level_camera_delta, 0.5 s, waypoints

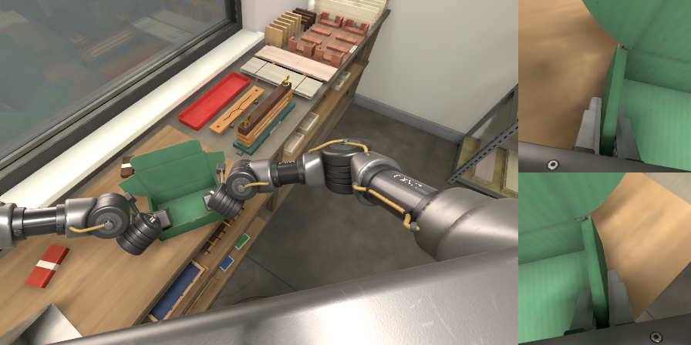R -130 705 393, -23 80 55, 92 0 38, 9. L -324 703 312, -23 79 56, 92 0 38, 9. Base. Head -11 56. Camera 737, 0 83 56, 100 0 0

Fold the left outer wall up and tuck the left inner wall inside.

R496502500501500500491 L496502500501500501498 B500500501 E507499
